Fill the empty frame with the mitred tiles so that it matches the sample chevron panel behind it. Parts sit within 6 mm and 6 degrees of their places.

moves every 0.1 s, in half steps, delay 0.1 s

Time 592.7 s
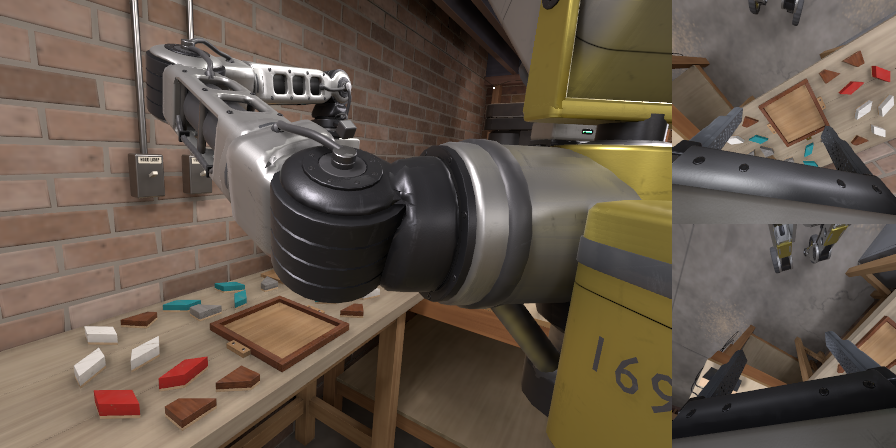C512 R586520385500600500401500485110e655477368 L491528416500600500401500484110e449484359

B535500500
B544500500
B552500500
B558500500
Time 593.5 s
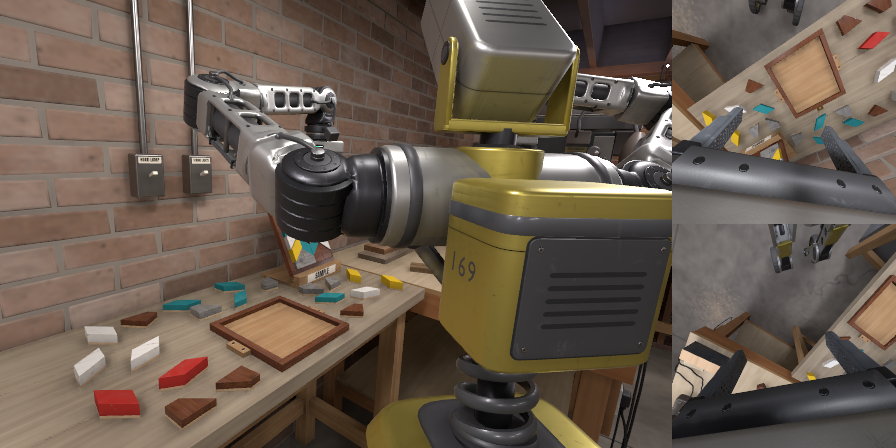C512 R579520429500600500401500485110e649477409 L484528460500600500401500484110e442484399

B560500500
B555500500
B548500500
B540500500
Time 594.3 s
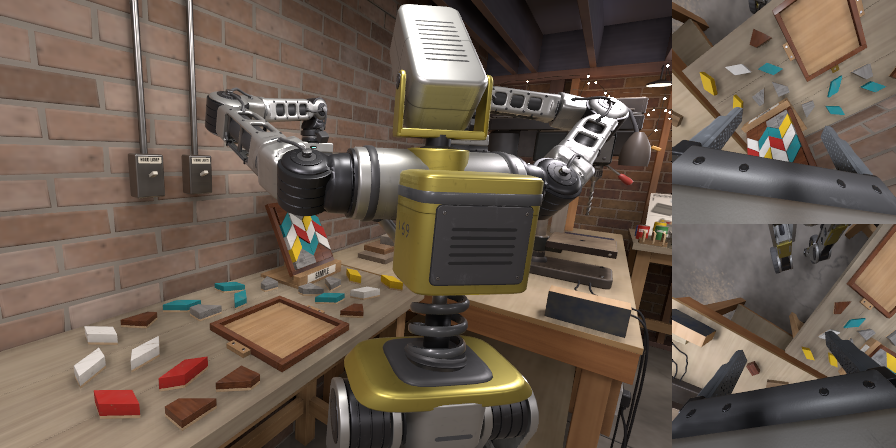C512 R573520467500600499401500485110e642477451 L478529499500600500401500484110e436484441

B499500513
B499500525
R498500502 B500500536
B501500546
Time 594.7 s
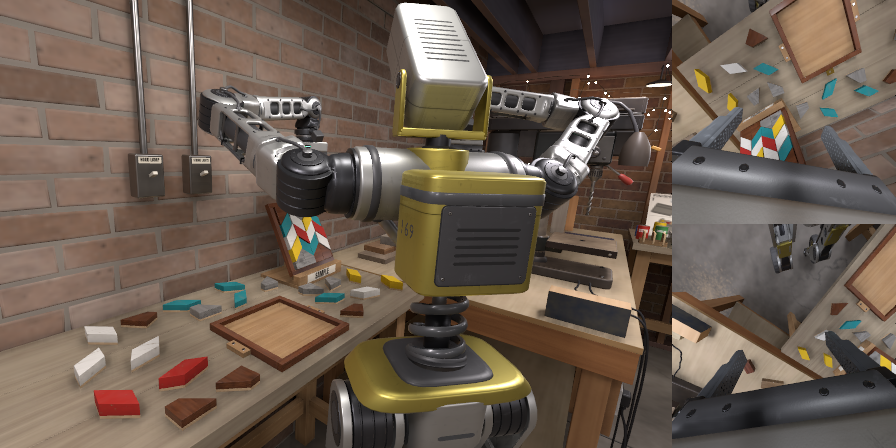C512 R569520468500600500402499479110e640477455 L472528495500600500402500479110e434484437

R498500500 L498500498 B501500555
B500500563
B500500569
B500500574
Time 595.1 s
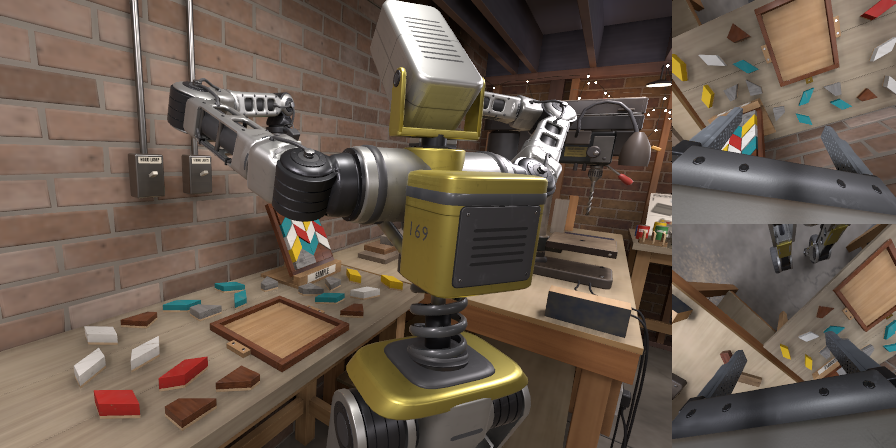C512 R554520472500600500407500462110e627477470 L454528481500600500408500462110e427484418

L498500500 B500500576
B500500576
B500500575
B500500572
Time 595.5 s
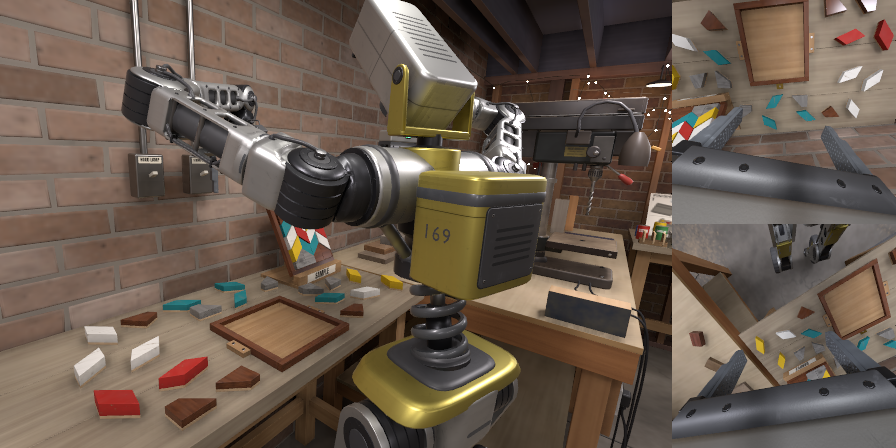C512 R531520473500600499420500440110e600477492 L433528455500600500421500439110e423484385

B500500567
B500500560
B500500552
L502498502 B500500543
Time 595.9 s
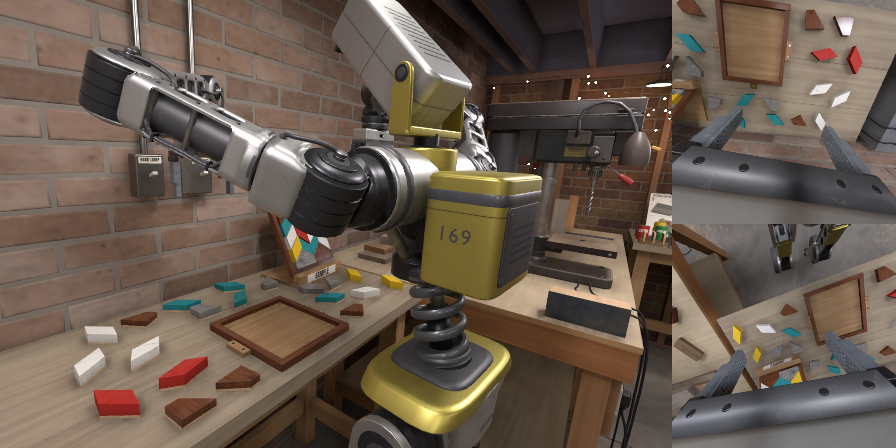C512 R517520470500600500432500427110e583477500 L423528436500600500432500427110e425484367

B500500533
B500500521
B500500509
R502500500 L502500502
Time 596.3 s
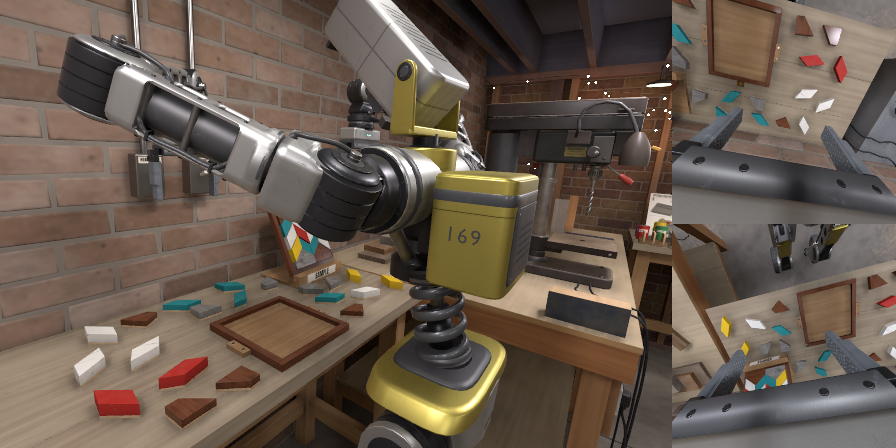C512 R510520467500600500438500421110e571477504 L419528426500600500439500421110e428484355

hold
hold
hold
R490510500500502500460 L494514502500496500460
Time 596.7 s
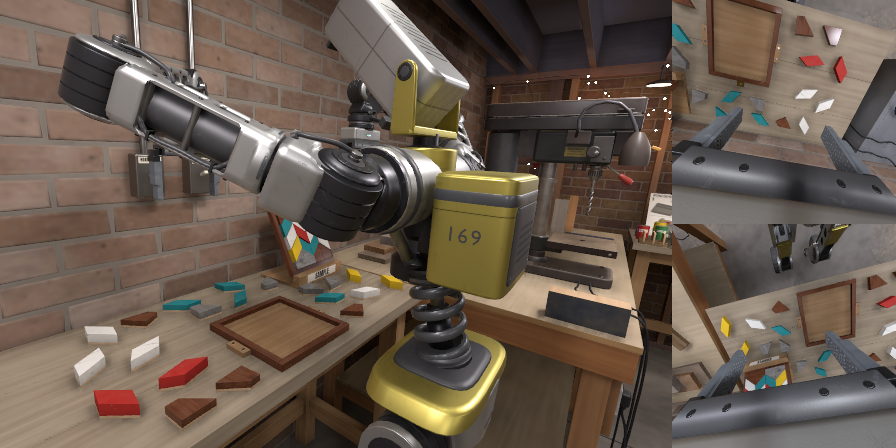C512 R510520467500600500438500421110e571477504 L419528426500600500439500421110e428484355

R480520503502504500460 L488530506500490500460
R468532503502508500460 L480546511500486500460
R458542502500510500477 L474560513500482500474
R446556504500514500500 L467582517500474500500
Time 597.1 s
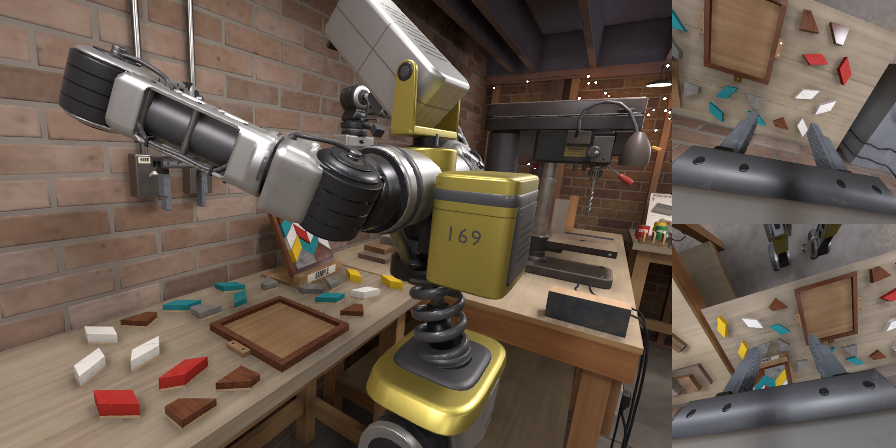C512 R503527468500600500434500425051e565478504 L415538428500600500447500415051e426488357

R436568505500516500500e442506500 L461598522500468500500
R430574505500518500500e436508499 L457608524500466500500
R428574505500518502500e432514497 L457610522502468500500
R428576505500518502500e430520497 L457610522502468500500
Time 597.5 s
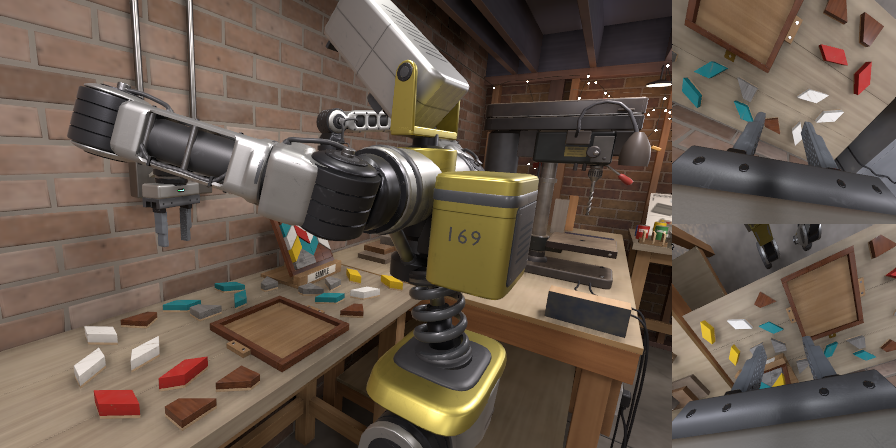C512 R488543469501600500425501434051e551480504 L406561433501600500470500405051e424499363

R428578505500518502500e428526493 L457610522500466502500
R428580507500518502500e430530491 L457614524500466502500
R430580507500516502500e429536487 L457612524502468500500
R428582505500518502500e431540485 L463598520502472500500
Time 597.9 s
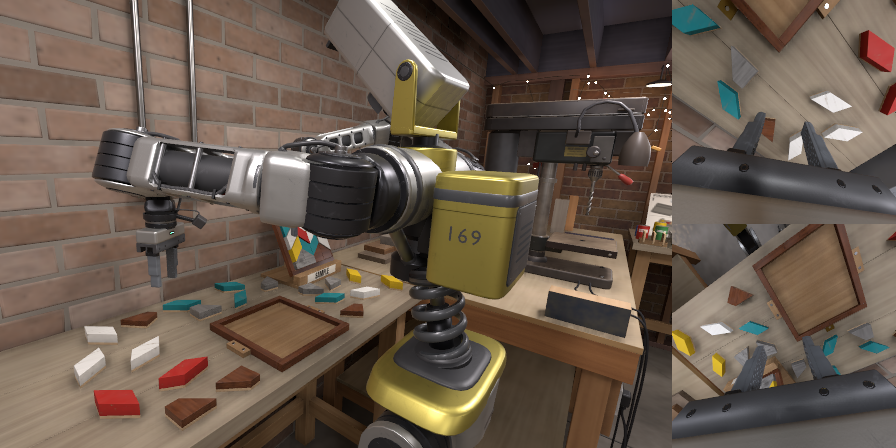C512 R473560470501600500417501445051e535486502 L397586438501600500495500400051e425513374

R428584505500518502500e431546481 L471580515500478502500
R428584505500518502500 L480552511500484502500
R428586505500518502500 L490530508502490502500
R428588505500518502500 L494512504
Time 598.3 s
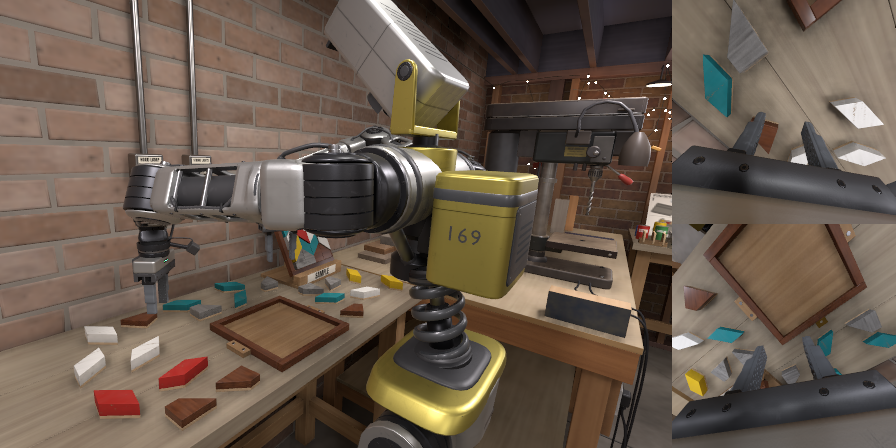C512 R457579471501600500410501457051e519498497 L392599440500600500508500400051e428522381

R430586505500516502500
R440576506500514502500
R450562504500512502500
R466540503500510502500
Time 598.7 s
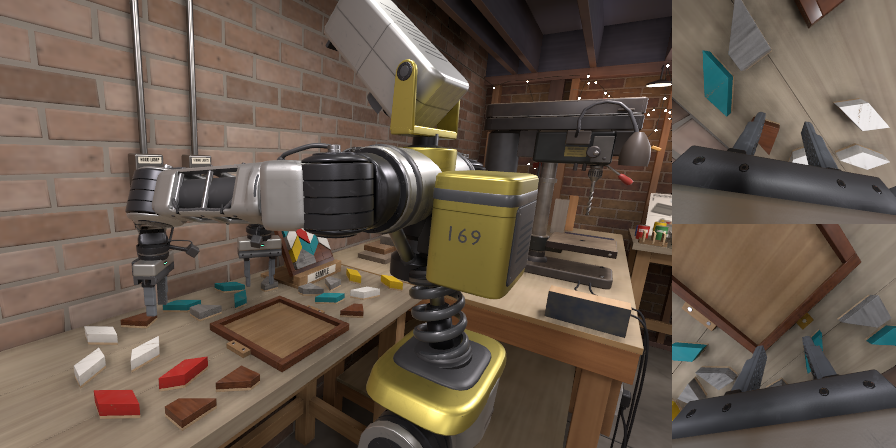C512 R444596472501600500406500467051e508512488 L392599440500600500508500400051e428522381

R480522503
R490510502
hold
hold
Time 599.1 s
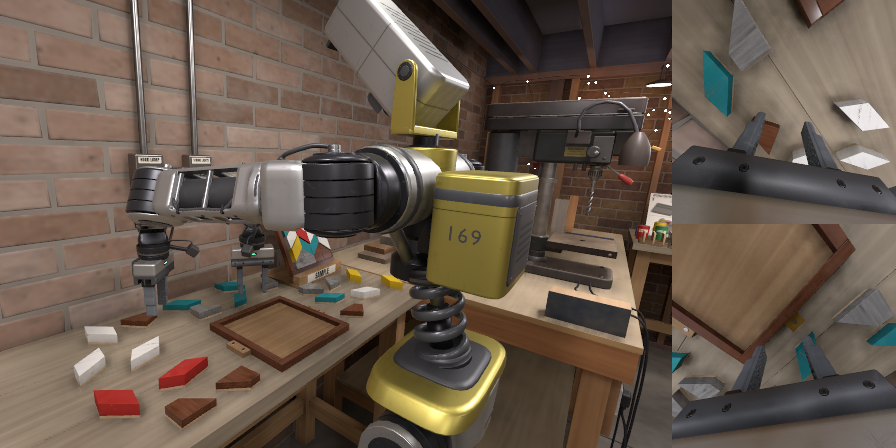C512 R441599473500600500405500469051e506516486 L392599440500600500508500400051e428522381

R500498500
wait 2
B504500500
B517500500
B530500500
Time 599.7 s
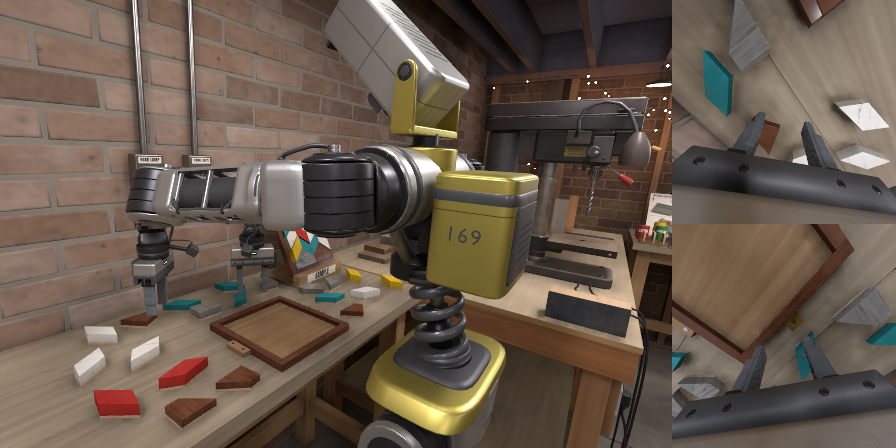C512 R441599473500600500405500469051e506515487 L392599440500600501508501400051e428522382

B536500499
B530500499
B515500500
L504496498500500500500
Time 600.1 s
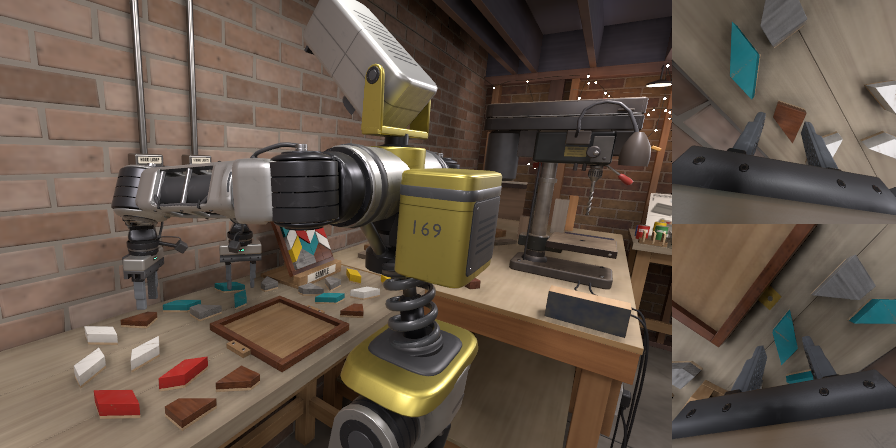C512 R429599482500600500405500469051e494515496 L380599450500600500508500400051e416522391

hold
hold
hold
hold
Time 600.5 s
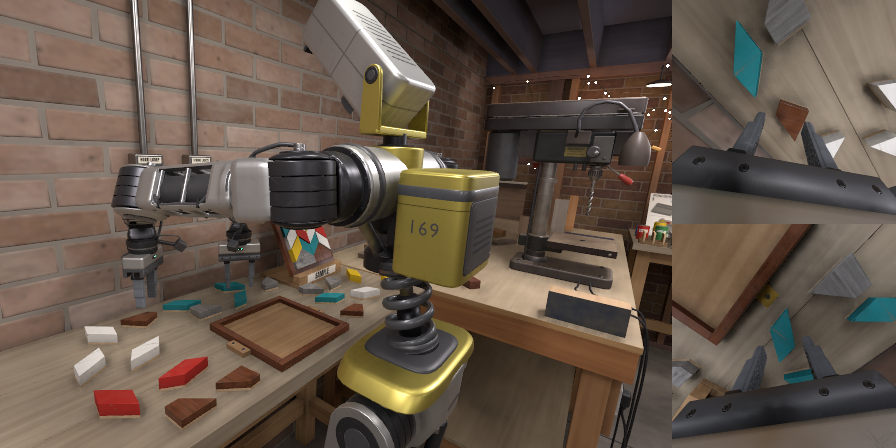C512 R430599482500600500405500469051e495515495 L381599449500600500508500400051e417522391

hold
R502514500
R504530500500502500500
R504536500
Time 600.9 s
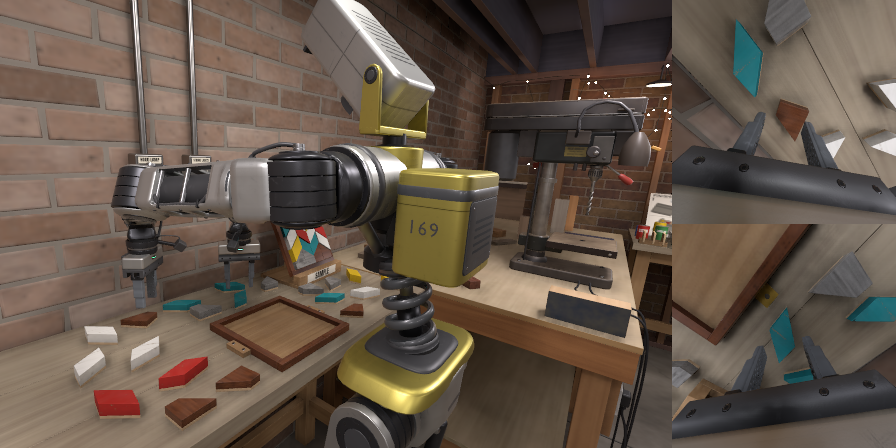C512 R430601482500600500405500469051e495517495 L381599449500600500508500400051e417522391

R502534500
R500524500
R500512500500500500478
R500504500
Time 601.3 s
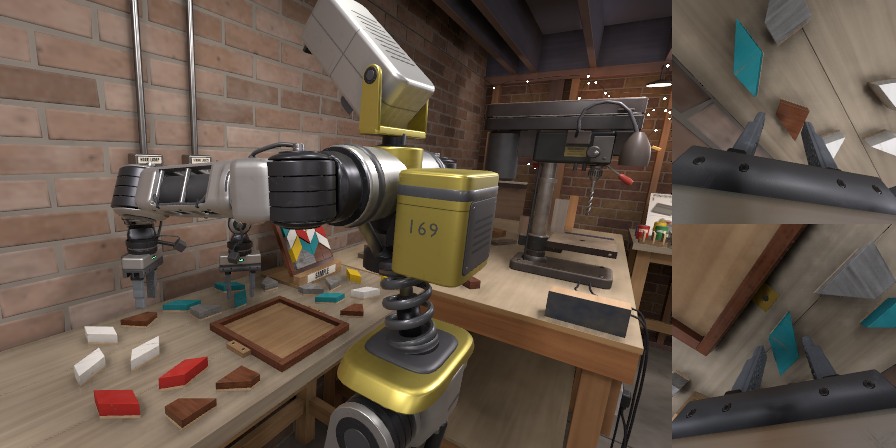C512 R431607482500600500405500470051e494520494 L381599449500600500508500400051e417522391

hold
hold
R500498500
R500486500500500500495
R500470500
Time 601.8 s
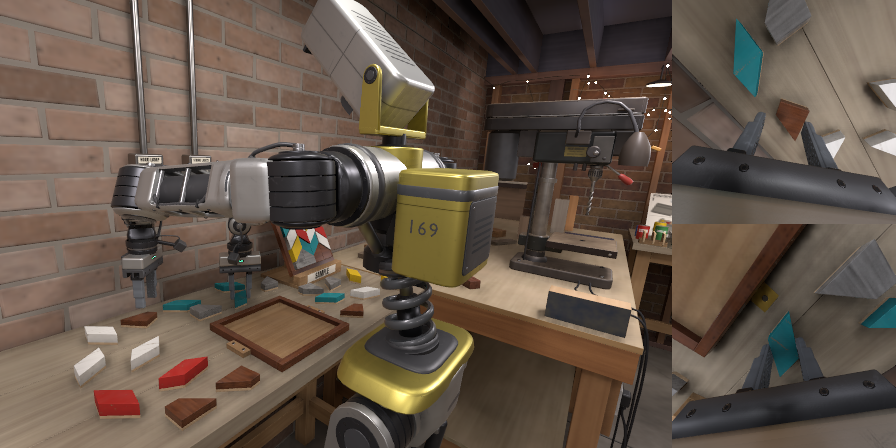C512 R431607482500600500405500470033e494521494 L381599449500600500508500400051e417522391

R502456500500498500500
R506450498500494500500 L502500502
R518458493500480500500 L513498514
R531472487500462500500 L523496529
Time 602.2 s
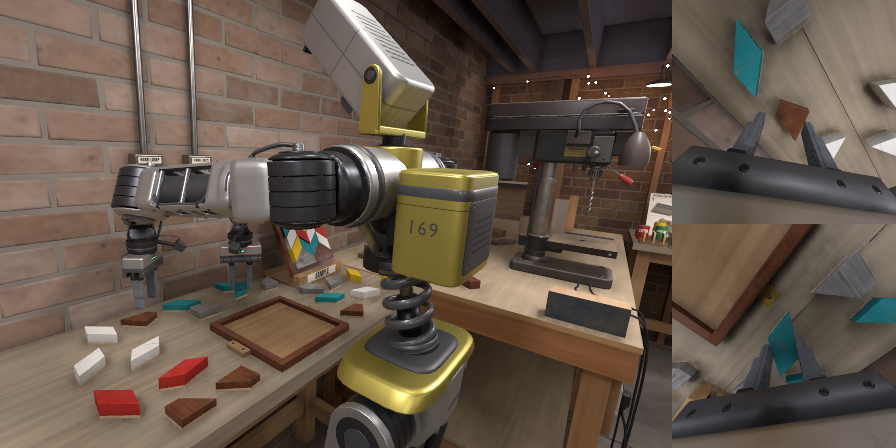C512 R431599482500600500405500468033e496515496 L381599449500600500508500400051e417522391

R547484480500446500500 L534496543
R557492476500434498500 L540498550
R563496475500430498500e529476525 L544500552
R563498475500430498500 L542504550
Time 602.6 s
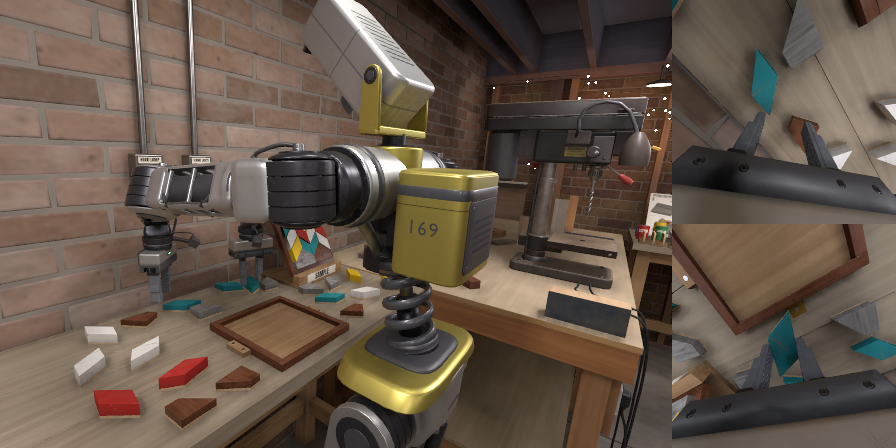C512 R442594477500600500429500429033e503508504 L389598460500600500508500400051e421522399

R561498474500430500500 L530504539
R561502474500430500500 L517504523
R561504474500430498500 L506502510
R561508476500432498500 L502500502
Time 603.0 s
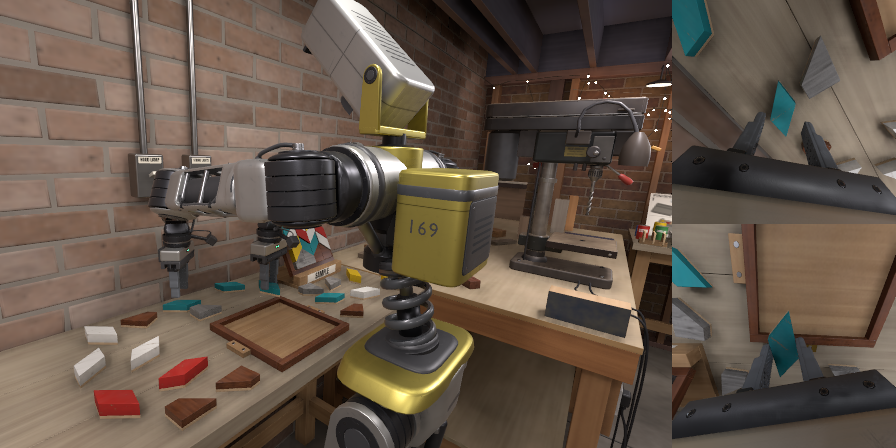C512 R455594472499600500470500405033e508506507 L394599466500600500508500400051e425524404

R553520478500440500500
R541530482500452500500
R528528489500468498500
R516518493500482498500
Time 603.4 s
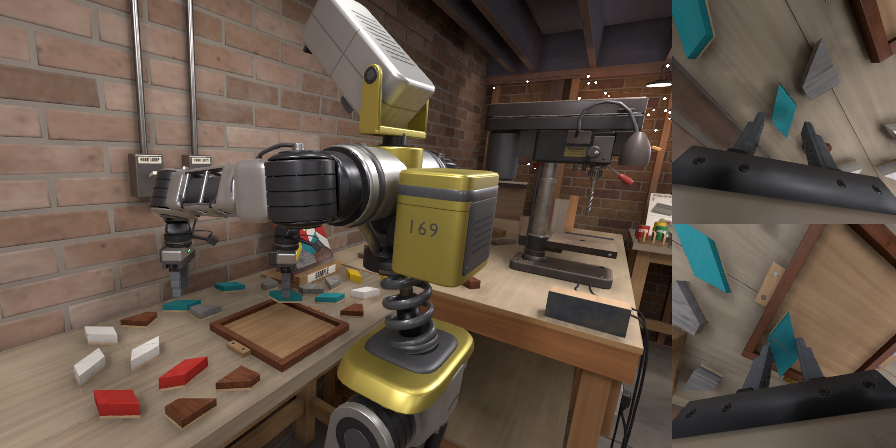C512 R466598467500600500515500401033e511507510 L395599467500600500508500400051e425524404

R510508496500492500500
hold
R500500500500500500500
R498500500
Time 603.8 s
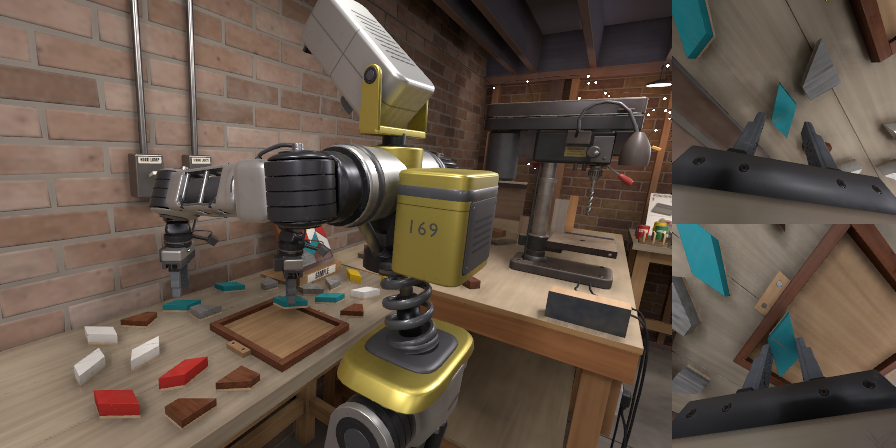C512 R469601466500600500524500403033e511508510 L395599467500600500508500400051e425524404

L500502500
R500504502 L500510502
R500510504 L502520502
R500514502e496500498 L502526502
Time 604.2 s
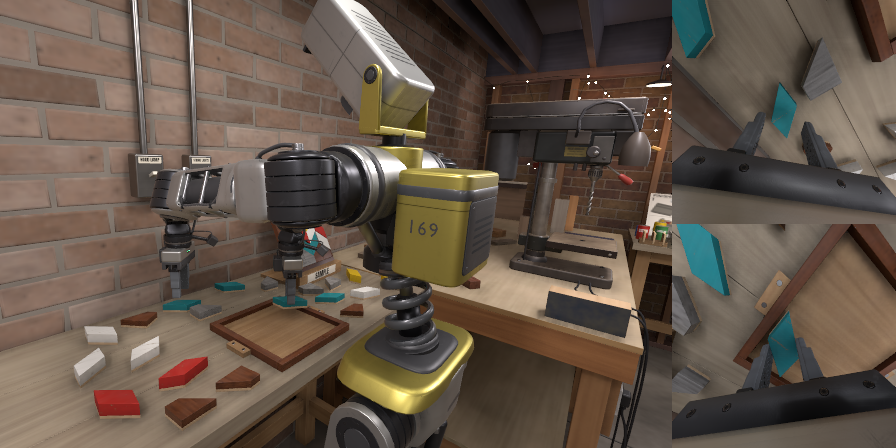C512 R468601466500600500524500403033e511509510 L395600467500600500508500400051e426525405

R500514500 L500530500
R500516504 L500526500
R500516508 L500522500
R498510504 L500512500
